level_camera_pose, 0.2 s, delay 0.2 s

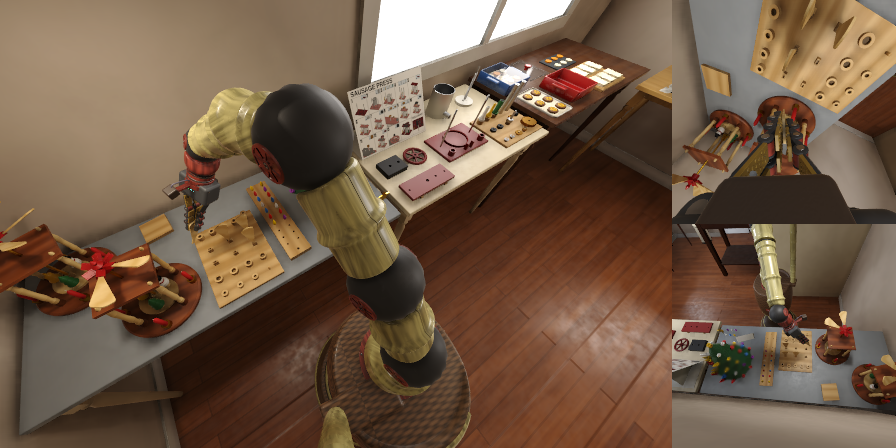R -421 623 402, -42 88 -23, 82 25 -52, 3. Base. Camera 1590, 0 84 54, 100 0 0
R395656350458588477582525448003 B500500500

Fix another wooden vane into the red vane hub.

R386647350443565451581552473000
